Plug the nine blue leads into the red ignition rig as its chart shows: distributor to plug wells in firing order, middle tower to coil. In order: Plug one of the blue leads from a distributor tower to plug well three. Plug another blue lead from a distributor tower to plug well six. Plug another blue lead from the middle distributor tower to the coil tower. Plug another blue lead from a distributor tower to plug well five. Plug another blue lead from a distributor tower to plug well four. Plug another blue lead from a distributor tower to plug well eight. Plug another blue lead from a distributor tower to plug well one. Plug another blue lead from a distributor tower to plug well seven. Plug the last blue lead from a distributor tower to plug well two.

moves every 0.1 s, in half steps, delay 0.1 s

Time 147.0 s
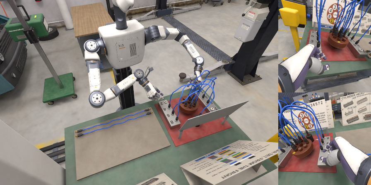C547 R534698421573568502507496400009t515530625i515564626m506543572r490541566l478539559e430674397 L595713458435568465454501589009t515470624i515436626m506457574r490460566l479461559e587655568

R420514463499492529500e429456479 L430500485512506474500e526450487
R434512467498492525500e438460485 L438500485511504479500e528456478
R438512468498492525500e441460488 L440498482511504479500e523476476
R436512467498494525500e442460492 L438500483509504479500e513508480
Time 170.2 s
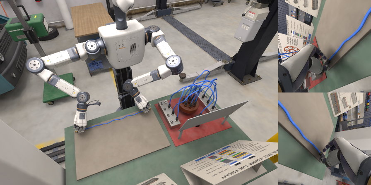C547 R398719372453587484532500405011t515529624i516565626m506544575r490540566l478539560e347633430 L509719410547587517467499594011t515471624i515435625m506456574r490459566l479461560e553643436

R500504500
L500502500
hold
Ri499500500
Rt500505500i500495500 Lt500496500i500505500
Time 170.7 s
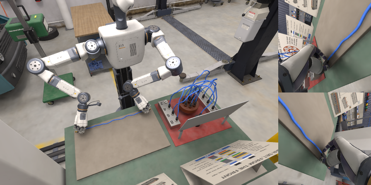C547 R399720372453586483532499405011t515529624i515565625m506544575r490540566l478539560e347634429 L509720410547587516467500594011t515471624i515435625m506456574r490459566l479461560e554645437

hold
Rt499500500i501494500 Lt500495500i501506500
Ri501492500 Lt500496500i501508499
Ri501491499 Lt500496500i501508499
Ri501490499 L500504502t500501500i501509499
